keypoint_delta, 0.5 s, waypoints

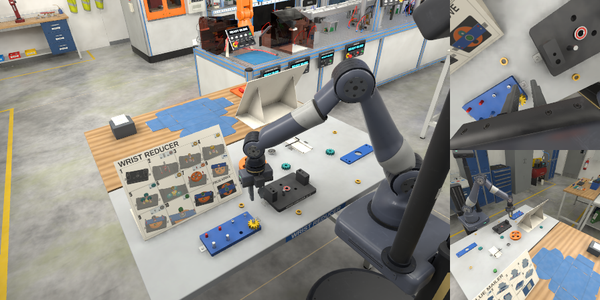R 55 745 795, 1 100 1, 96 -1 27, 26. Base. Camera 834, -4 56 83, 100 8 0

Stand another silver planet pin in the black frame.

R388523372498500500498500500 B500500501
